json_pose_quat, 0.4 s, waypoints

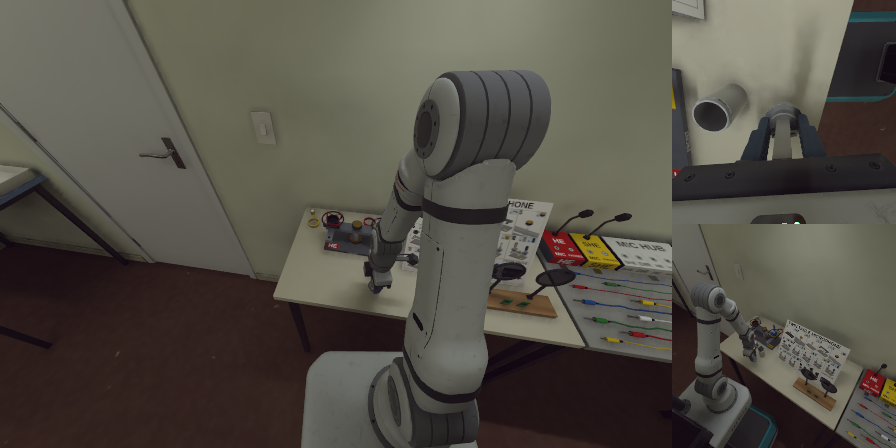R 376 25 68, 1 0 -100, -100 -7 -1, 32. Base. Camera 3 150 739, 69 0 -72, 1 -100 0
{"arm": {"position": [0.376, 0.025, 0.068], "rotation": [0.003, -0.733, 0.680, -0.003], "gripper": 0.032}, "base": [0.000, 0.000, 0.000]}

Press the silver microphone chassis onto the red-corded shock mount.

{"arm": {"position": [0.449, 0.074, 0.140], "rotation": [0.002, -0.869, 0.495, -0.004], "gripper": 0.022}}
